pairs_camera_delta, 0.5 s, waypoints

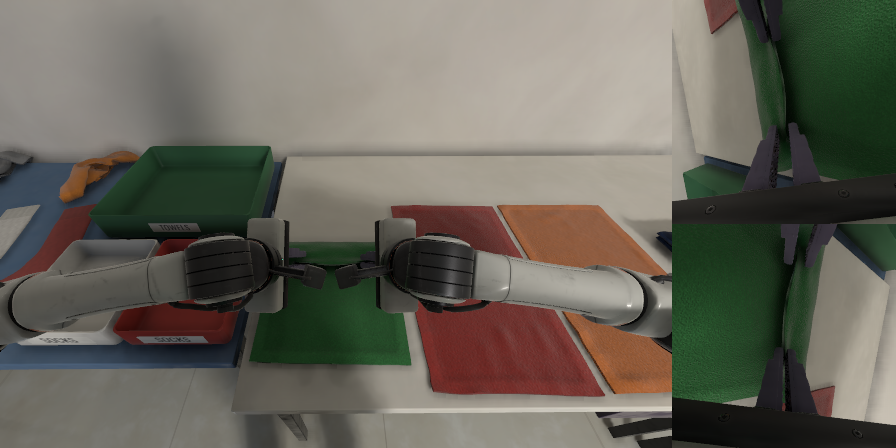R 63 73 530, -17 10 98, 0 -99 11, 4. L -74 73 531, 18 10 98, 0 99 -10, 15. Base. Head 0 46. Camera 1286, 0 -70 -72

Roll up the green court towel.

R: position x=+3 y=-6 z=-7 rotation rx=-3.0 ry=-2.1 rz=+0.7 grip=+12 | L: position x=-1 y=-6 z=-7 rotation rx=-3.0 ry=+1.7 rz=-0.3 grip=+1 | base forward=-1 left=+0 turn_left=+0.0 | head pan=+0.0 tilt=-0.1
